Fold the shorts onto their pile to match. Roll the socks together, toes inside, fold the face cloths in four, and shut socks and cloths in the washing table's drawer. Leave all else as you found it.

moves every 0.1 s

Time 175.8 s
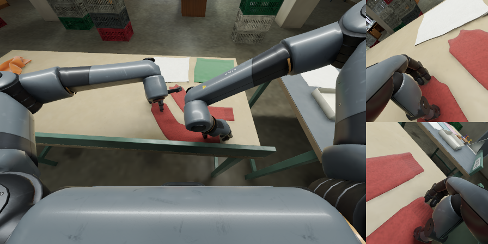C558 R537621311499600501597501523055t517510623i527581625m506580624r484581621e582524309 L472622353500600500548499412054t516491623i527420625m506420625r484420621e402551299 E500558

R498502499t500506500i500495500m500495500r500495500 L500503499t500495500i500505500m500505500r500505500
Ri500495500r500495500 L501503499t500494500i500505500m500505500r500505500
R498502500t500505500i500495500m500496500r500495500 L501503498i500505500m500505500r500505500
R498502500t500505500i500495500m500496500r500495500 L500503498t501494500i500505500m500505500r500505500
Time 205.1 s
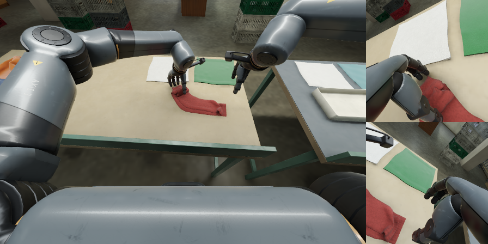C558 R556582349500600500525500597070t517504623i527590625m506590624r484590621e617512269 L499619379509598483547481414082t516503624i528404625m506404625r483404621e438538314 E500558

L501509498
hold
hold
hold
Lt500498500i500502500m500503500r500503500
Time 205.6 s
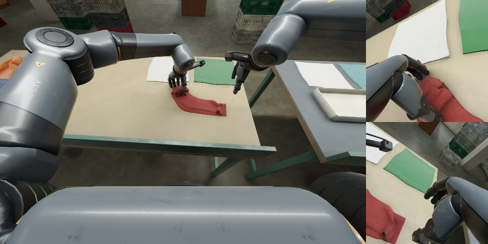C558 R556582349500600500525500597070t517504623i527590625m506590624r484590621e617512270 L499620379509598484547482413083t516503624i528404625m506403624r483404621e438539315 E500558

L500501499499500499500t500492500i499508500m500509500r501509500
L501501498498500499500t500488500i499511500m500512500r501512500
L501501498498499499500t500489500i499511500m500512500r501512500
L501501499498499499500t500489500i499511500m500512500r501512500
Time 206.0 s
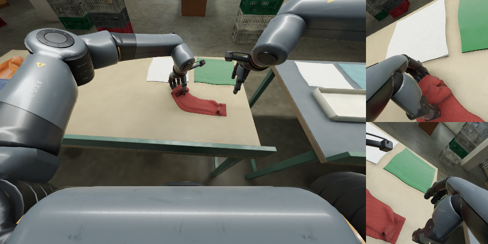C558 R556582349500600500525500597070t517504623i527590625m506590624r484590621e617512269 L500620378510598482547479414061t516492624i527415625m506414624r484415621e438539315 E500558

L500501499498500499500t500490500i499511500m500512500r501512500
Lt500490500i499512500m500512500r501512500
L500501498499500499500t500491500i499512500m500512500r501512500
L501501498498500499500t500491500i499513500m500512500r501511500
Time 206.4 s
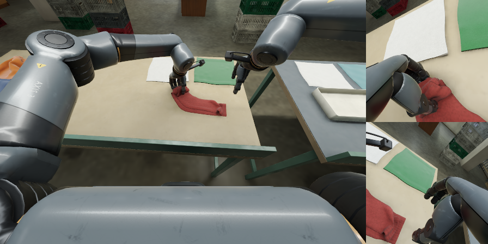C558 R556582349500600500525500597070t517504623i527590625m506590624r484590621e617512269 L500621378511597480547477415032t516480624i526431625m506431625r486432621e438540315 E500558

Lt500490500i499506500m500505500r500505500
L501500499499500500500t500490500i500505500m500505500r500504500
L501500499499500499500t501492498i499506498m500503499r501507500
L501500499498500499500t500499500i500502500m500502500r500502500
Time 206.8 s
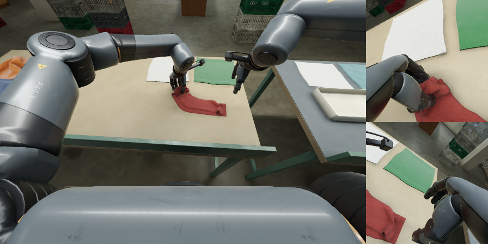C558 R556582349500600500525500597070t517504623i527590625m506590624r484590621e617512269 L500621377512597477546474415015t517469623i525439624m506438624r486439621e438540315 E500558

L500500499t500497499i500503499r500501500
L500501498499500499500t501487496i499507498m500503499r500503500
L500501498499500499500t500499500i500499500m500501500r500499500
L501500499499500499500t501496500i500502500m500501500r500503500
